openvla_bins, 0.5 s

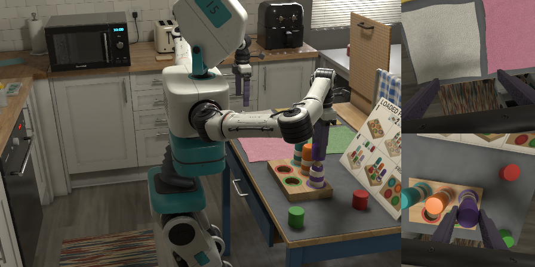R 407 57 1626, 3 91 42, 18 41 -90, 45. L 188 -159 2135, 3 91 42, 17 41 -90, 128. Base. Camera 1776, -3 -91 -42

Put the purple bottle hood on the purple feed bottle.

128 145 135 128 128 128 79 128 128 128 128 128 128 255 128 128 128
